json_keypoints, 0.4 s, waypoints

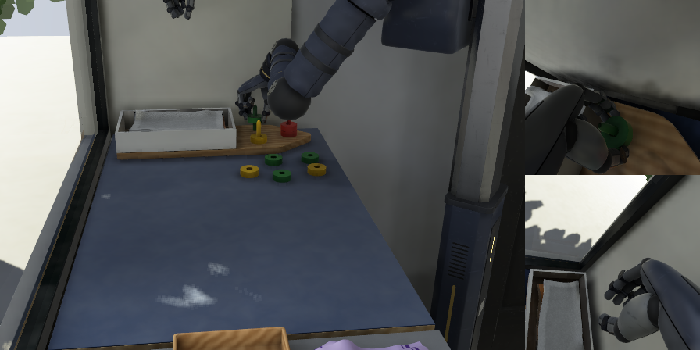R 623 195 1293, 0 0 -100, 99 13 0, 20, tips 15 29 124, 21 64 125, 4 65 125, -13 65 121, -28 66 109. L 509 25 998, -1 0 -100, -100 1 1, 39, tips 15 -20 124, 24 -74 126, 6 -74 125, -10 -41 66, -21 -39 59. Base. Camera -416 1414 1544, 50 -77 -40, -84 -55 1
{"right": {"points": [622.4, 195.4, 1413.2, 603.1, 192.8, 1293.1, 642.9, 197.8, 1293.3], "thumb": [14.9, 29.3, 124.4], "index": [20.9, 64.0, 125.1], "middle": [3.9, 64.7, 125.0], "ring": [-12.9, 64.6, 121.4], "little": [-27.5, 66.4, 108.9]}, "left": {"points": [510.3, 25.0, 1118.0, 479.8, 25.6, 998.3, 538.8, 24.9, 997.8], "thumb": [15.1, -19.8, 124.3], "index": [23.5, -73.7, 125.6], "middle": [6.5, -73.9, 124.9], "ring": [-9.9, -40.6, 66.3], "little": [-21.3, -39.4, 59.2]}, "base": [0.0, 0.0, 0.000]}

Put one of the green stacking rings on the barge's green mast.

{"right": {"points": [622.3, 195.5, 1413.2, 603.1, 192.9, 1293.1, 642.7, 197.9, 1293.3], "thumb": [15.0, 29.0, 124.4], "index": [21.0, 64.3, 124.9], "middle": [3.9, 64.6, 125.1], "ring": [-13.0, 64.7, 121.4], "little": [-27.5, 66.5, 108.9]}, "left": {"points": [510.3, 25.2, 1109.8, 487.6, 25.6, 990.0, 531.4, 25.1, 989.7], "thumb": [15.1, -23.6, 123.9], "index": [23.7, -71.9, 125.2], "middle": [6.6, -71.6, 124.2], "ring": [-9.9, -40.7, 66.5], "little": [-21.0, -39.4, 59.2]}}
